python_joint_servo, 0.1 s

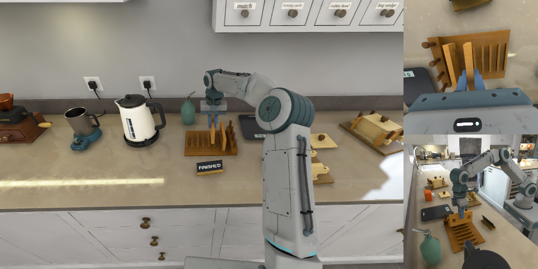R joints 5 45 36 68 -26 75 -155, 662 154 116, 0 0 -100, -9 100 0, 14. Torso joints 523. Base. Camera 8 157 622, 75 6 -65, 7 -100 0
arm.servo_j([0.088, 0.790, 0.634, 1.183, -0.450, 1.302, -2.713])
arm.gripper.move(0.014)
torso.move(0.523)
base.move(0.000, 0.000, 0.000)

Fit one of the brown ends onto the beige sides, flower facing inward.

arm.servo_j([0.106, 0.731, 0.630, 1.129, -0.408, 1.400, -2.663])
arm.gripper.move(0.000)
